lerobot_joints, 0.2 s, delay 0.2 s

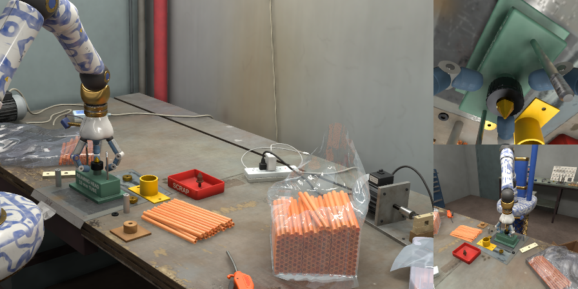R joints -18 36 10 102 -8 43 31, 483 202 66, 0 0 -100, 100 1 0, 47, tips 0 -31 132, 27 16 132, -27 16 133. Torso joints 480. Base. Camera -388 -1312 718, 61 72 -32, 77 -64 2
{"j1.pos": -18.0, "j2.pos": 35.9, "j3.pos": 9.7, "j4.pos": 102.3, "j5.pos": -8.0, "j6.pos": 42.7, "j7.pos": 31.0, "grip.pos": 33, "thumb_x.pos": 0.0, "thumb_y.pos": -31.4, "thumb_z.pos": 132.3, "index_x.pos": 27.5, "index_y.pos": 15.5, "index_z.pos": 132.3, "middle_x.pos": -27.3, "middle_y.pos": 15.8, "middle_z.pos": 132.6, "t1.pos": 480.2, "forward.pos": 0.0, "left.pos": 0.0, "turn_left.pos": 0.0}

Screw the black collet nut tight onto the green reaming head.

{"j1.pos": -14.7, "j2.pos": 37.8, "j3.pos": 9.4, "j4.pos": 98.7, "j5.pos": -8.0, "j6.pos": 44.4, "j7.pos": 27.1, "grip.pos": 33, "thumb_x.pos": 0.0, "thumb_y.pos": -31.3, "thumb_z.pos": 132.3, "index_x.pos": 27.6, "index_y.pos": 15.7, "index_z.pos": 132.2, "middle_x.pos": -27.8, "middle_y.pos": 16.2, "middle_z.pos": 132.8, "t1.pos": 480.3, "forward.pos": 0.0, "left.pos": 0.0, "turn_left.pos": 0.0}
